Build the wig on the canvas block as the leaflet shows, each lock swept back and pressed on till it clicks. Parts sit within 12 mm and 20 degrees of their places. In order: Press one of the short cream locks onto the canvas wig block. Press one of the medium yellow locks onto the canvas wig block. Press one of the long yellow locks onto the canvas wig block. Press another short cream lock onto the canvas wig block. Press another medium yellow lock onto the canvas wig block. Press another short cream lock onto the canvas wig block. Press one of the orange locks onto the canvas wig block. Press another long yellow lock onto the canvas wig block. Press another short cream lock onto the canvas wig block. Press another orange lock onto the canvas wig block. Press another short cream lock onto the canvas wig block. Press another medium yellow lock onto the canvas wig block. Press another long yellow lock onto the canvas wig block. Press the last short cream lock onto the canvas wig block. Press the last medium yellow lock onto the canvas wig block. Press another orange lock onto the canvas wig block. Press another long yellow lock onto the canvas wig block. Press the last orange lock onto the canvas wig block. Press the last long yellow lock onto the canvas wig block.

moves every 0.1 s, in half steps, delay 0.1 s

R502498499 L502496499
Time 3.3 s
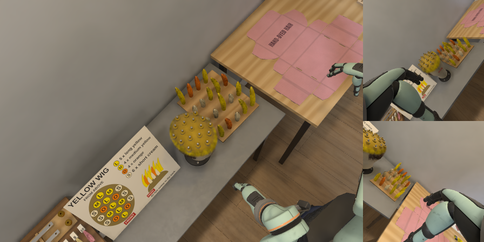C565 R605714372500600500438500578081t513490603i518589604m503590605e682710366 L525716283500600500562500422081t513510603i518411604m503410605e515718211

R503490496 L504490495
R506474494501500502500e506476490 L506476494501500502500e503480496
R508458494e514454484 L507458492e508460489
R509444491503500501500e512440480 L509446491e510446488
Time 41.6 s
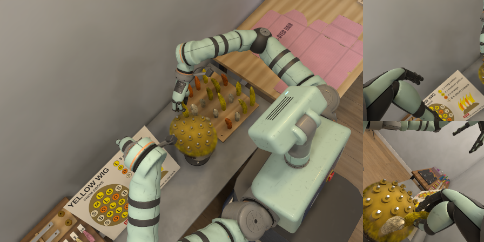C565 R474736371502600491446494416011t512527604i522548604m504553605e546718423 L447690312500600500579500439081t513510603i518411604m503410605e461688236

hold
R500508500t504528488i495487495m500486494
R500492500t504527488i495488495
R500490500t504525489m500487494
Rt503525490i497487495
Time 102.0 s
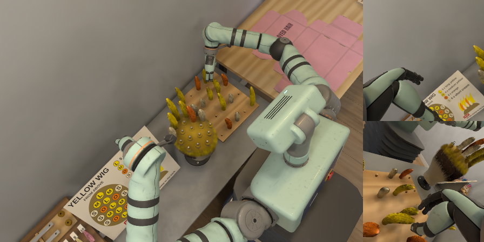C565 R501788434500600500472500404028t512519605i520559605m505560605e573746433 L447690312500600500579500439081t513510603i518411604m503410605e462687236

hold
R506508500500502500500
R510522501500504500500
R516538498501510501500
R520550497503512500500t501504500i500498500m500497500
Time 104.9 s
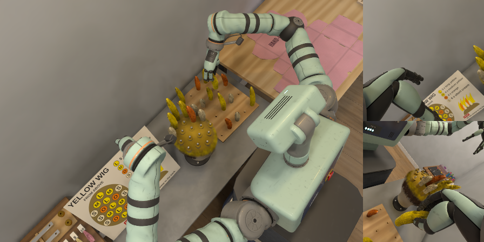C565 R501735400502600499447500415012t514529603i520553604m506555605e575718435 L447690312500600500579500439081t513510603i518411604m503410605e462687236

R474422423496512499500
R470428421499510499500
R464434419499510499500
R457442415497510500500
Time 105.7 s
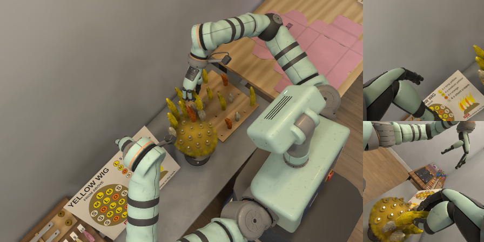C565 R483711364504600496435500424012t514529603i520553604m506555605e547700419 L447690312500600500579500439081t513510603i518411604m503410605e462687236

R443530493
R465526511
R486514512
hold
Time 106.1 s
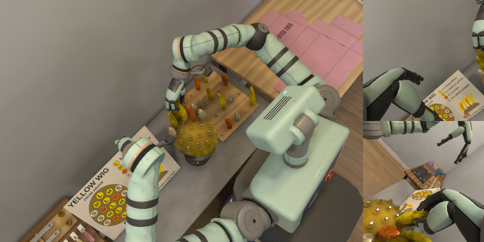C565 R472717363505600496435500424012t514529603i520553604m506555605e541704416 L447690312500600500579500439081t513510603i518411604m503410605e462687236

hold
R503498500
hold
hold
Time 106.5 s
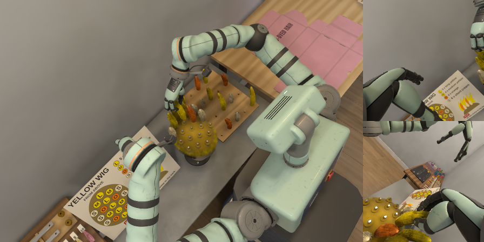C565 R472717363504600496435499424012t514529603i520553604m506555605e541704416 L447690311500600500579500439081t513510603i518411604m503410605e462687236

R503498503
R504498504
hold
Rt500518493m499487494
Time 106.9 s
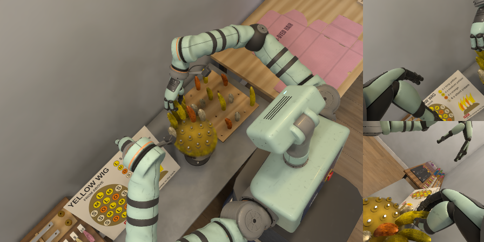C565 R472718363504600496435499424012t514529603i520553604m506555605e541704416 L447690312500600500579500439081t513510603i518411604m503410605e462687236

hold
hold
R504512498499500501500
R506528500497502503500
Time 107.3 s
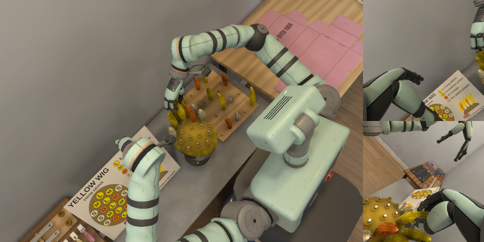C565 R472718363504600496435499424012t513529603i520552604m505555605e542705417 L447690312500600500579500439081t513510603i518411604m503410605e462687236

R504534501497502503500e509522514
R504532501
R504522501499500501500
R503514500
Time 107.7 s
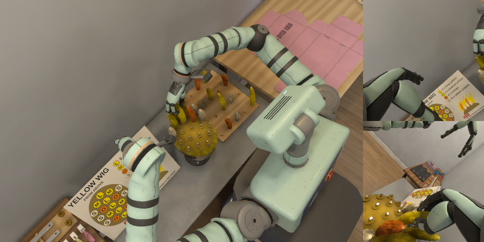C565 R472725363502600494434497425012t513529603i520552604m505555605e543709419 L447690312500600500579500439081t513510603i518411604m503410605e462687236

R503510500
R503510500
hold
hold
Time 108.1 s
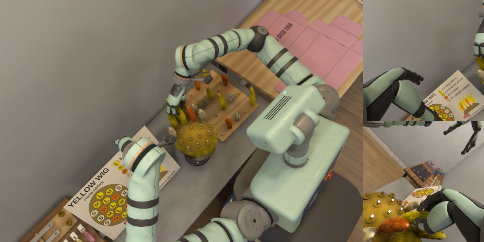C565 R472728363502600494434496425012t513529603i520552604m505555605e543711420 L447690312500600500579500439081t513510603i518411604m503410605e462687236

hold
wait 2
R504496498
hold
hold
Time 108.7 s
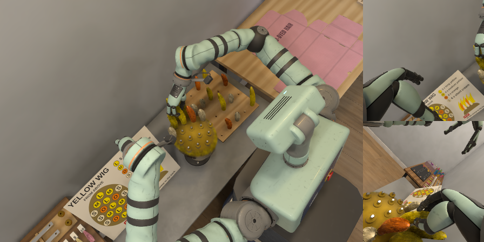C565 R472728363502600494434496425012t513529603i520552604m505555605e543711420 L447690312500600500579500439081t513510603i518411604m503410605e462687236

hold
R504504501t501524489i498491497m500484492
R504514501t501525488
R503516500t501527488i498490497m499482492
R503518500
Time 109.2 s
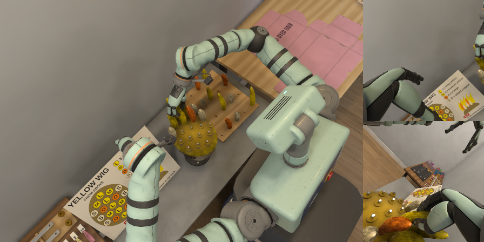C565 R472730363502600493434496425012t512529603i520552604m506555605e544712420 L447690312500600500579500439081t513510603i518411604m503410605e462687236

R503522500
R503526500t505527487i498488496m499484494
R501526501
hold
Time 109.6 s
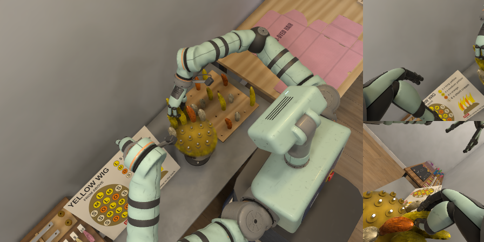C565 R472730363501600493434495425012t512529603i520552604m505555605e544713420 L447689311500600500579500439081t513510603i518411604m503410605e462687236

hold
R500506503t504525488i498489496m500485494
R501492501t504524489i498490496
R501490501t504522490m500486494
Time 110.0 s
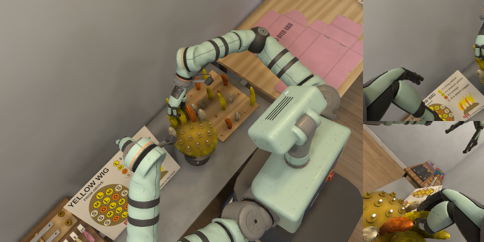C565 R472730363502600493434496425011t512529603i520552604m505555605e543712420 L447690312500600500579500439081t513510603i518411604m503410605e461687236

Rt503522490i499491497
hold
Rt502521491m499487495
Rt502516494i498494498m499490496
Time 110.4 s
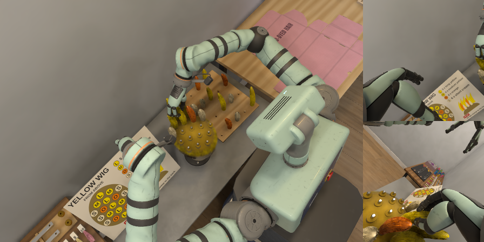C565 R472729363502600494434496425012t513529603i520552604m505555605e543712420 L447689312500600500579500439081t513510603i518411604m503410605e462687236

Rt500506498i499498499m500496499
Rt500499500i500501500m501500500
Rt500499500i500501500m500501500
Rt500499500i500502500m500501499
Rt500499500
R504496498t500498500i500503500m500502499
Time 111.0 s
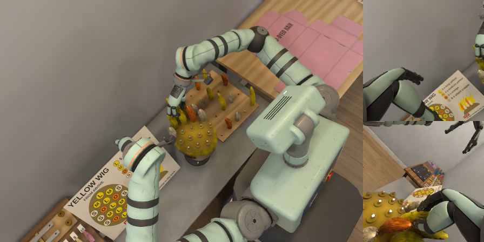C565 R472729363502600494434496425016t513527604i520554604m506558605e543711420 L447690312500600500579500439081t513510603i518411604m503410605e462687236

R510486496t500498500i500502500
R518474493i500501500
R532464495t500496500m500499500
R544462506i500501501
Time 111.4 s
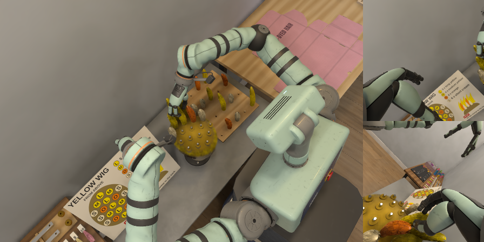C565 R475724362502600494434496425020t513525604i520556604m506559605e545708421 L447690312500600500579500439081t513510603i518411604m503410605e462687236

R559482531t500497501
R572508555500502500500t500496501i500503501m500501501
R575534563500504500500i500503500m500502500
R572550561500504500500
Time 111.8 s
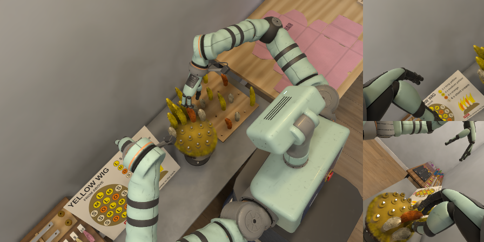C565 R489726372501600494433496426026t512520605i520558605m506559605e560711430 L447690312500600500579500439081t513510603i518411604m503410605e462687236

R569560555503504500500
R568566548503506500500
R567570542501508499500
R567572540501508499500
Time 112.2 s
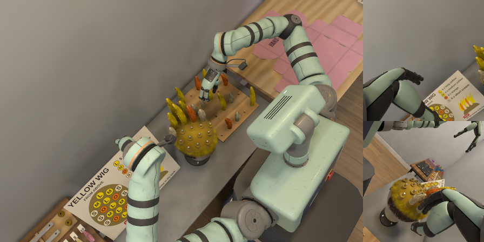C565 R503740384500600495429496429028t512519605i520559605m506560605e579719437 L447690312500600500579500439081t513510603i518411604m503410605e462687236

R566576533501508501500
R564580528501508501500
R563580524503506500500
R558582520503506500500
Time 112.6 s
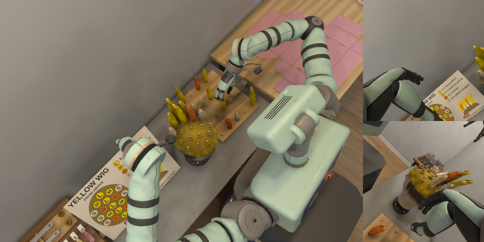C565 R517758391498600496426496433028t512519605i520560605m506560605e600725437 L447689312500600500579500439081t513510603i518411604m503410605e462687236

R554588516503506500500
R547590512503506500500
R537586508
R527578504500504500500
